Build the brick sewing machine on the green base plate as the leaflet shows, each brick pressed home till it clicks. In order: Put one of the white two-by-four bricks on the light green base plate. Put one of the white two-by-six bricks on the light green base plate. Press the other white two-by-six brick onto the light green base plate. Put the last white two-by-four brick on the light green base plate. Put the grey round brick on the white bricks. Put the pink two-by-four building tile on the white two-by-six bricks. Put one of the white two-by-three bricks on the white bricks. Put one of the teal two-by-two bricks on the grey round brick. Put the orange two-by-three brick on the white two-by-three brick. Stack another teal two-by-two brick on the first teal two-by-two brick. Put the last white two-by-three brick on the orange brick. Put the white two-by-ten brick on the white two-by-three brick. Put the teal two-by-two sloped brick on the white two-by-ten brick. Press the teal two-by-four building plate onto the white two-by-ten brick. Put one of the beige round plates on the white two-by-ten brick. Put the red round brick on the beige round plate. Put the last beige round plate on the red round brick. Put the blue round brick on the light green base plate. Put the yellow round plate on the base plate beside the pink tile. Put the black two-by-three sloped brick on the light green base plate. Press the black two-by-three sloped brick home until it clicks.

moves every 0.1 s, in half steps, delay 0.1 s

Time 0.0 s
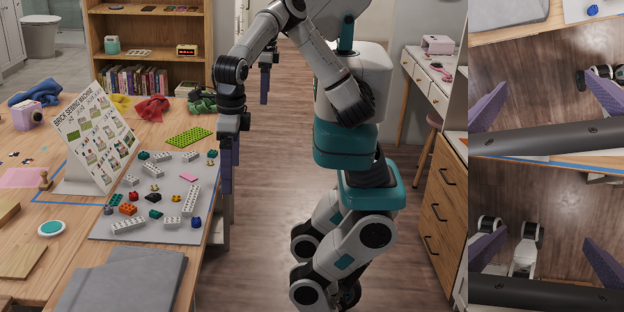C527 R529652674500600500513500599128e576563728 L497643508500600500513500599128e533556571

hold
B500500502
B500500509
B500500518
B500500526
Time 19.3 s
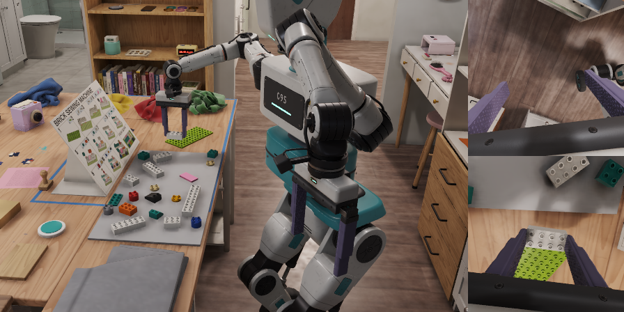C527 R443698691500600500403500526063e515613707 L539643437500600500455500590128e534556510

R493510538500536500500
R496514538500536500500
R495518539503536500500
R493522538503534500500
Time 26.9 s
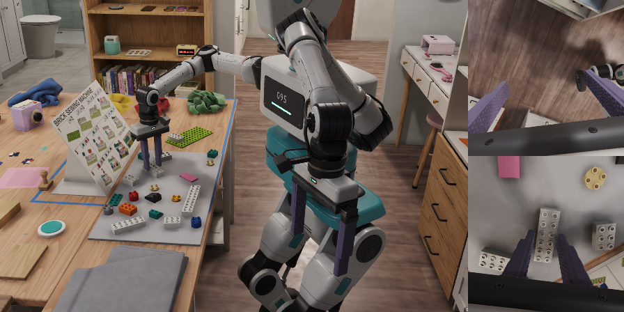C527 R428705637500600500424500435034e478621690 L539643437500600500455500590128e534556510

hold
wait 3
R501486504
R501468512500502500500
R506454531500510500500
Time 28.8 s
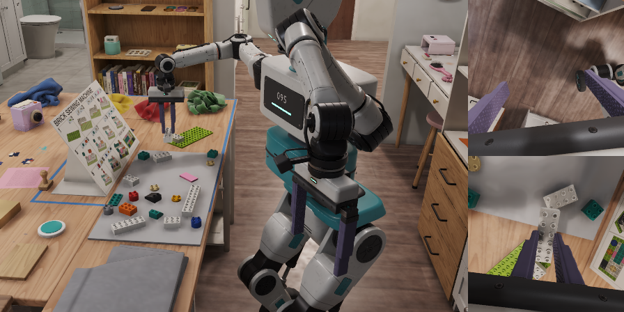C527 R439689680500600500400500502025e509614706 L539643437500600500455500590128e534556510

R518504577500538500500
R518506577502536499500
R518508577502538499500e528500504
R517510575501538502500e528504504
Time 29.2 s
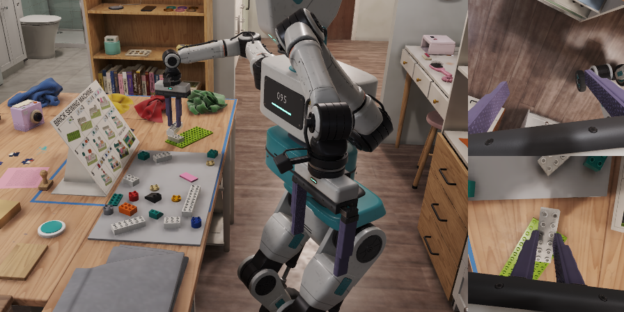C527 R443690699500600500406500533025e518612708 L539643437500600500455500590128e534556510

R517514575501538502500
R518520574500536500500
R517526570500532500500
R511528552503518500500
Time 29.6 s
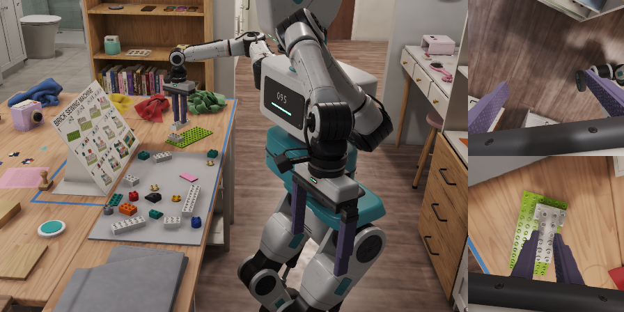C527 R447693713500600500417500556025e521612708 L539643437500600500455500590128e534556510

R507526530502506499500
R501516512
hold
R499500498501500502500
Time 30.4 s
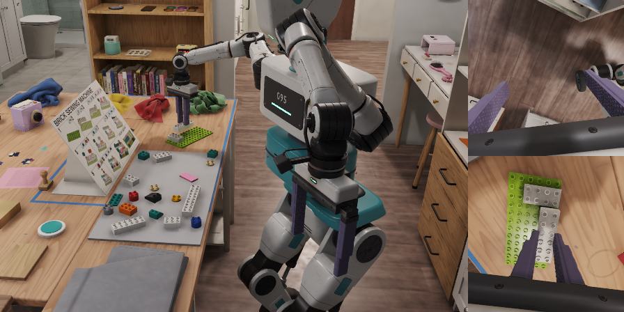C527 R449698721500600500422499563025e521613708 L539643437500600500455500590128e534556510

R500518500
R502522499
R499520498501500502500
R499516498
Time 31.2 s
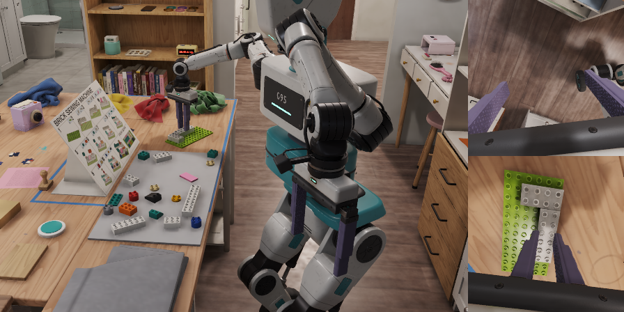C527 R449705721500600502422499563025e519613708 L539643437500600500455500590128e534556510

R500520500
R500526500
R500532500
R500538500
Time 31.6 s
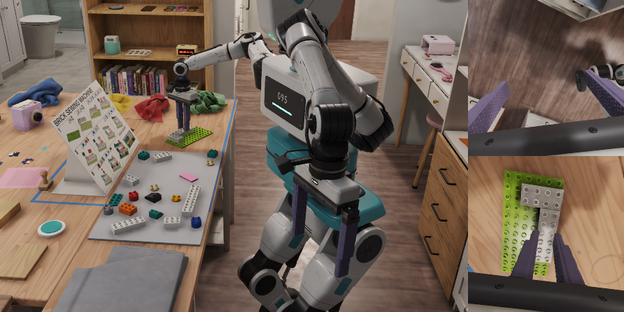C527 R449705721499600502422498563025e519613708 L539644437500600500455500590128e534556510

R500542500
R500542500
hold
hold
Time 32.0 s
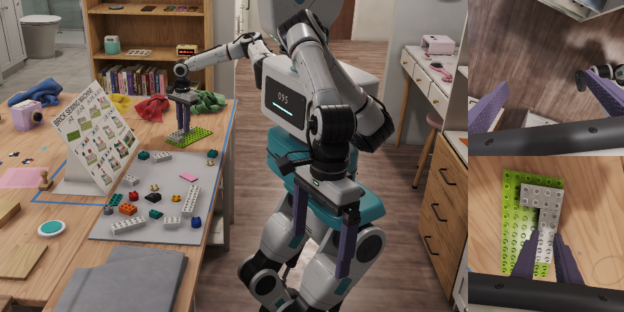C527 R449706721499600502422498563025e518613708 L540644437500600500455499590128e534556510

R501522502e506508501
R501504502500500500500
R500498500
R500498500500500500510
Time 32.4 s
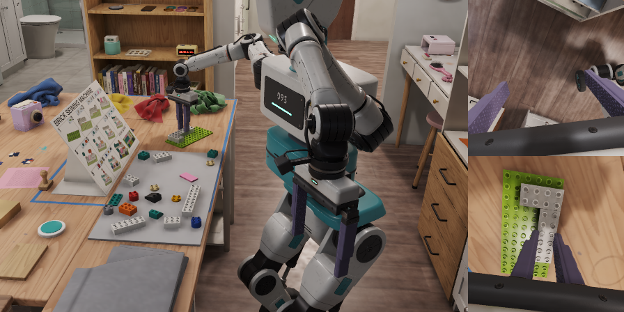C527 R449706721499600502422498563025e519614708 L539643437500600500455500590128e534556510

R500498500501500502508
hold
hold
hold
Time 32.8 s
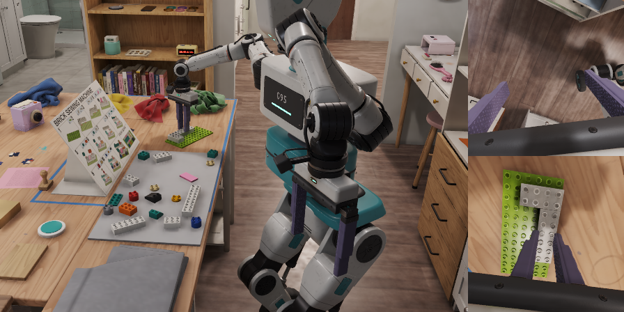C527 R449706721498600502422497563033e520614708 L539643437500600500455500590128e534556510

hold
R500498500
R498488494
R497474482500500500505
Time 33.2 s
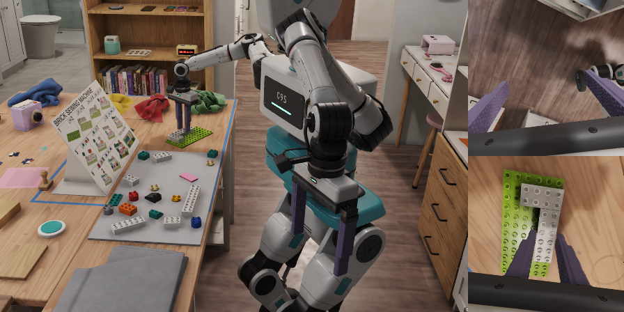C527 R449705721498600502422497563033e520614708 L539643437500600500455500590128e534556510

R492462453500502500500
R490458424
R486464405499504498500
R484472396499508498500
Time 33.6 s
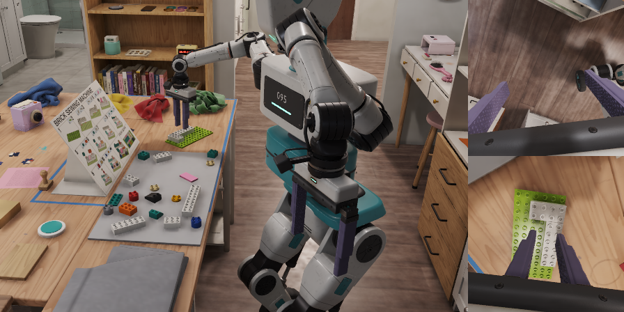C527 R447697709498600502423497564038e520612708 L539643437500600500455500590128e534556510

R482480390499508498500e473510498
R484484389499508498500e464510495
R484488389497508500500e457506493
R484490389497508500500
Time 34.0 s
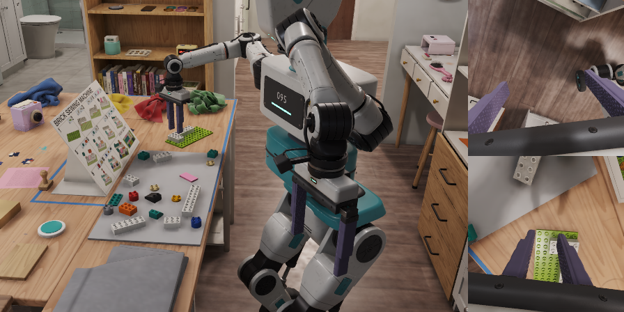C527 R443692685499600502427498569038e513613707 L539643437500600500455500590128e534556510

R484492389499508498500
R484494389499508498500
R484496389497508500500
R484496389497506500500
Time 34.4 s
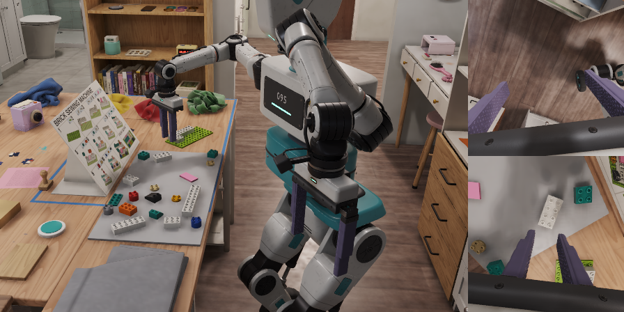C527 R440691664499600502431498572038e502614704 L539643437500600500455500590128e534556510

R484496389500506500500
R483498388500508500500
R484500389497508500500
R482500390497508500500e424510440
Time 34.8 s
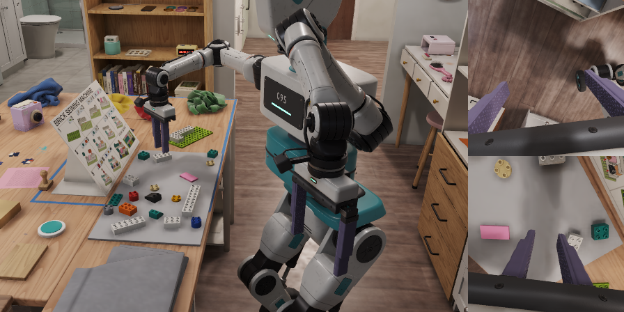C527 R435690636500600502436498577038e480618692 L539643437500600500455500590128e534556510

R482502390498508501500e425504431
R484502389498508501500
R484504389498508501500
R484504389498508501500
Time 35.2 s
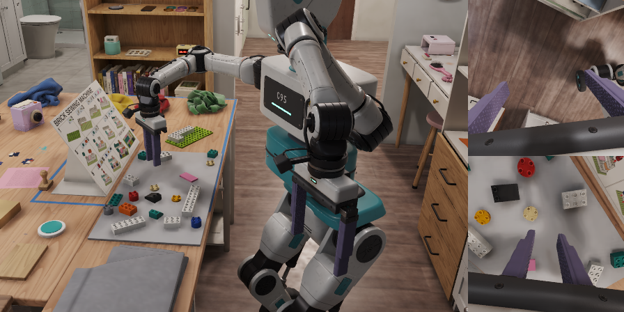C527 R432690612500600501441499581038e464620676 L539643437500600500455500590128e534556510

R484506389498506501500
R484508389497506500500
R484510389497508500500e462502403
R482510390498508501500e470502400
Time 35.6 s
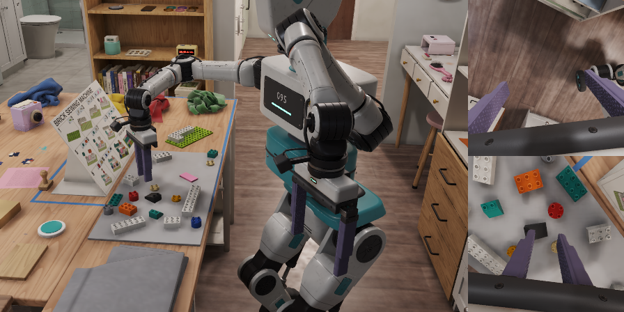C527 R428692591500600501445499583038e456622660 L539643437500600500455500590128e534556510

R482510390498508501500
R484514392498508501500
R483520395498506501500
R486524405498504501500
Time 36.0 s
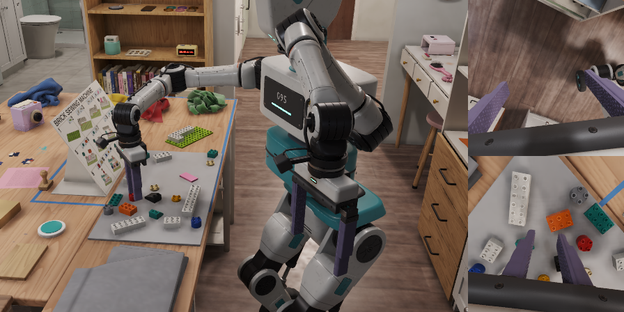C527 R425694567501600501450500587038e450624637 L539643437500600500455500590128e534556510

R489524433
R492522463
R495514486
R498504497
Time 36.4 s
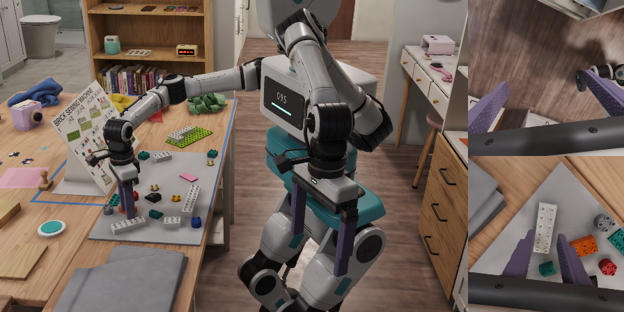C527 R422700551501600501452500588038e451627620 L539643437500600500455500590128e534556510

hold
hold
R499504498
R499510498
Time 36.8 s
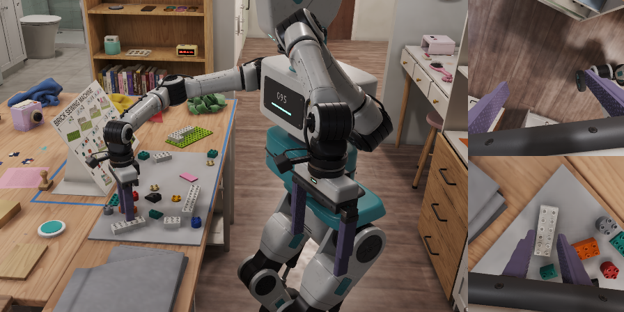C527 R422700551500600500452500588038e451627620 L539643437500600500455500590128e534556510

R500518500
R500522500
R502520499
R502514499
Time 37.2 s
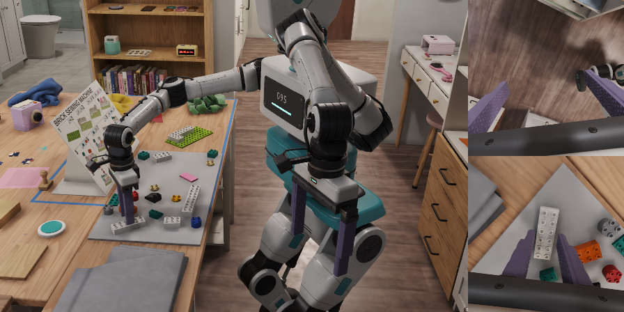C527 R422704551500600500452500588038e452629619 L539643437500600500455500590128e534556510

hold
hold
R500500500500500500463
hold
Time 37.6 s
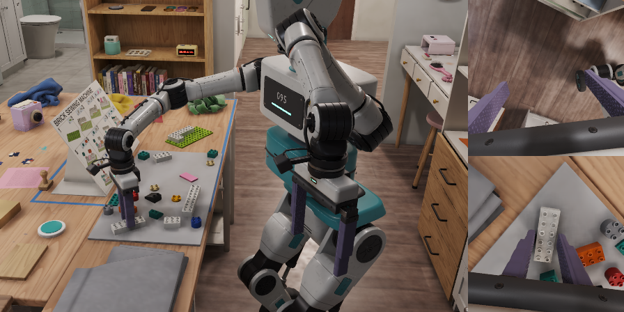C527 R422705551500600500452500588038e452629619 L539643437500600500455500590128e534556510

hold
hold
hold
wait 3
R500484503
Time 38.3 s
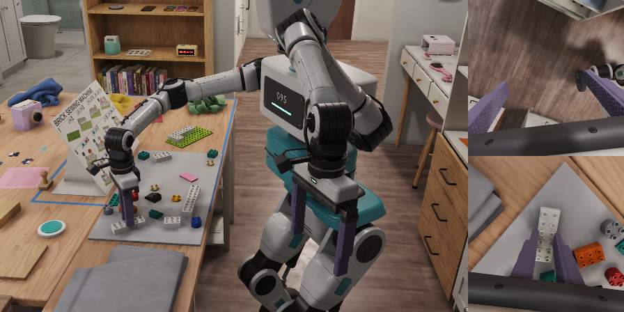C527 R422705551500600500452500588025e452629619 L539643437500600500455500590128e534556510

R501468512e495480516
R507450535e491470544
R513442563500498500500e491468574
R516446588500494500500
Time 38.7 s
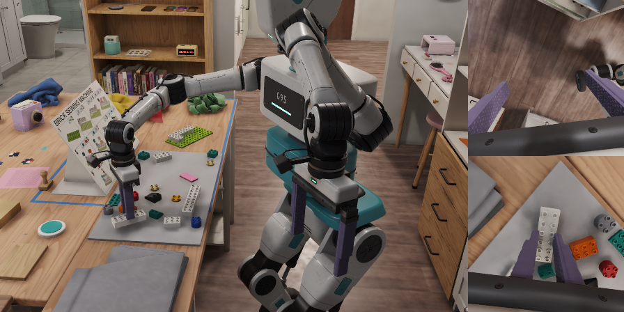C527 R423697556499600500451500587025e450624629 L539643437500600500455500590128e534556510

R520458600502492499500
R521470607500492497500
R522478609500492497500
R522484612502492499500
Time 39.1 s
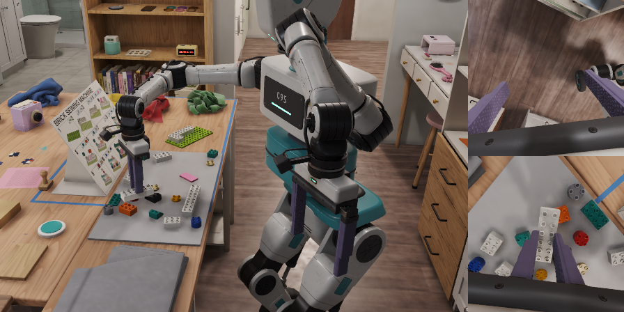C527 R427688578499600499447500585025e453621653 L539643437500600500455500590128e534556510

R520486610502492499500
R522490612503494498500
R522494612503494498500
R522496612502492499500
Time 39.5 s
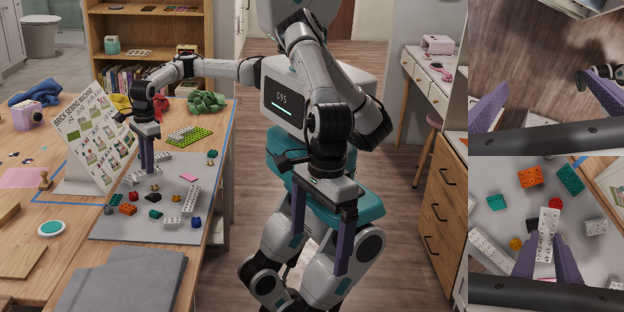C527 R432686599499600500443500582025e460620669 L539643437500600500455500590128e534556510

R522496612502492499500
R523498610502492499500
R522502609500492497500
R520502610500492497500
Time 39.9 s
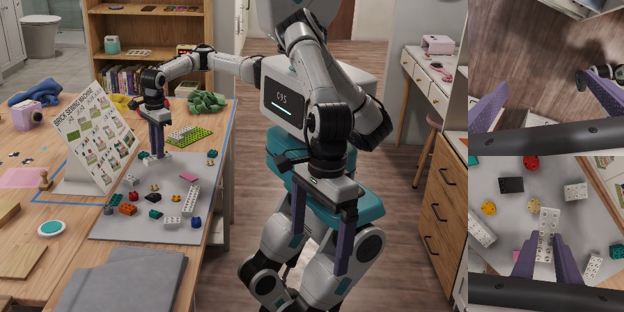C527 R437685623499600500438500578025e475618688 L539643437500600500455500590128e534556510

R520502610500492500500
R520504610501492502500
R522506609502492499500e584492542
R522508609502492499500e581498534
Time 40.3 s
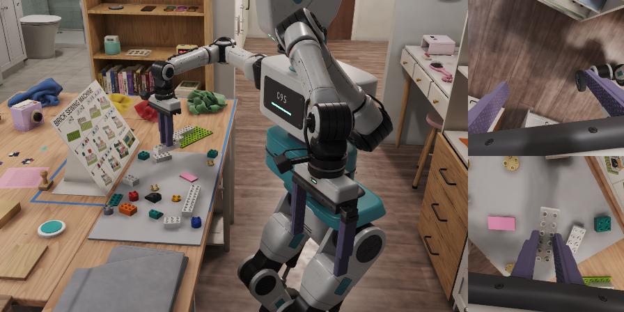C527 R441686647499600499433500574025e495615701 L539643437500600500455500590128e534556510

R520508610500494500500
R520510610500494500500
R522512609503492500500
R519512608503492500500
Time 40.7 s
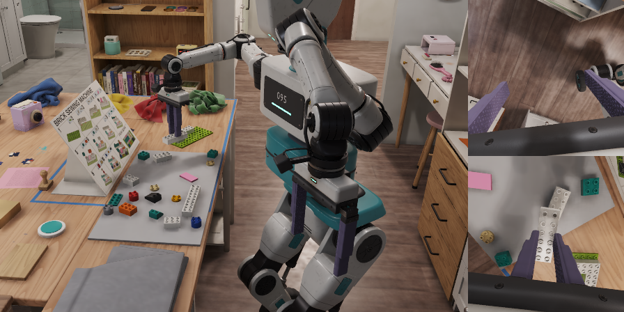C527 R446688671500600499429501571025e513614707 L539643437500600500455500590128e534556510

R520516610502492499500
R520518610500492500500e548500504
R521520607501492502500e537504502
R519524601503494500500e528502501
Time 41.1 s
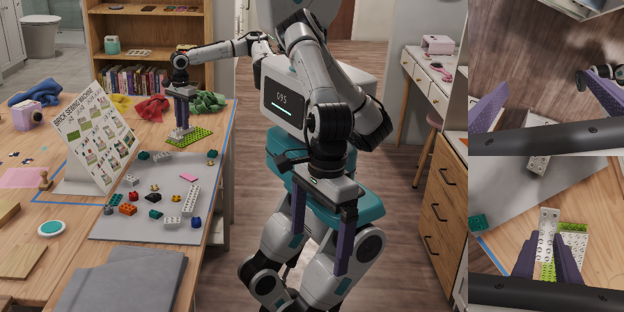C527 R452692698500600499424501566025e526613708 L539643437500600500455500590128e534556510

R519526591503494500500e513500500
R514526565e510502500
R506522538e503504500
R502514516
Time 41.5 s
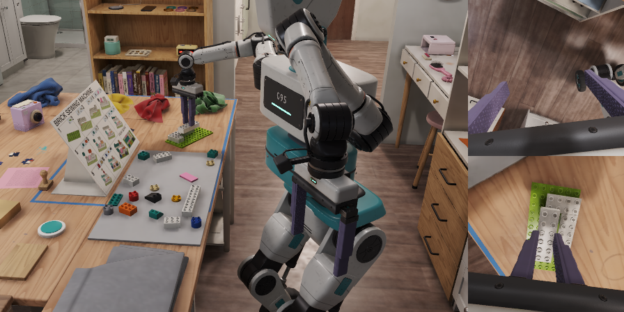C527 R455697715500600499422500563025e528613708 L539643437500600500455500590128e534556510

hold
R500500500
hold
R500500500
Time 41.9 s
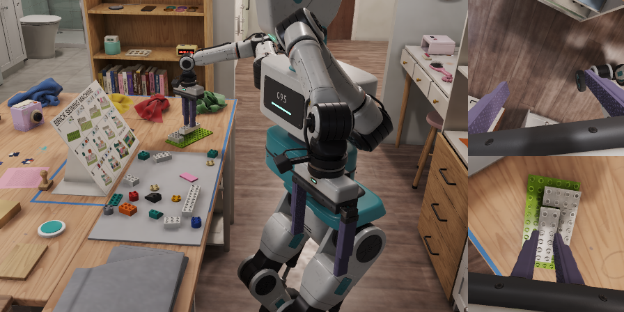C527 R455698716500600500422500563025e528613708 L539643437500600500455500590128e534556510

R500504500
R500510500
R498518501
R497522500
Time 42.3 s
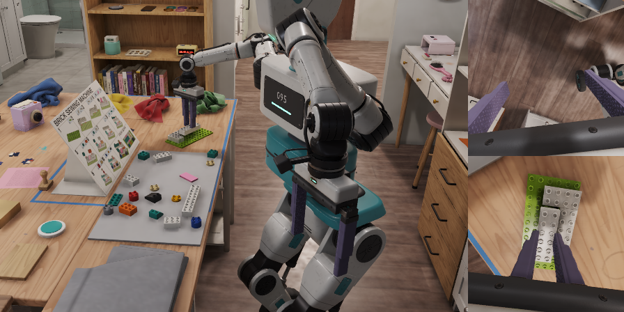C527 R455700716500600500422500563025e528613708 L539643437500600500455500590128e534556510

R497520500
R497516500
R499512498
R500510500
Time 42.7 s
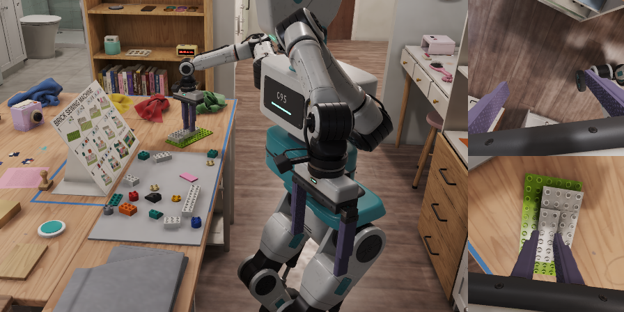C527 R455704716500600500422500563025e526614708 L539643437500600500455500590128e534556510

R500510500
R500510500
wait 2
R500504500
R500500500
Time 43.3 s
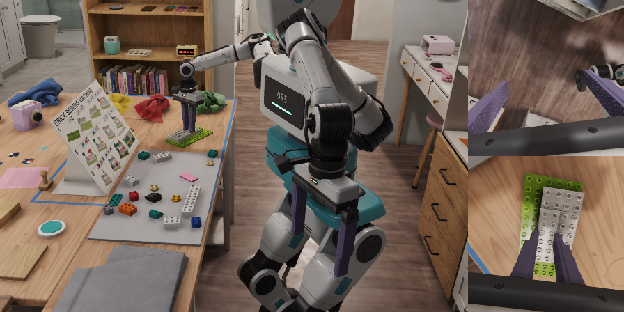C527 R455704716500600500422500563025e526614708 L539643437500600500455500590128e534556510

R500498500
R500498500500500500510
R500498500500500500508
hold
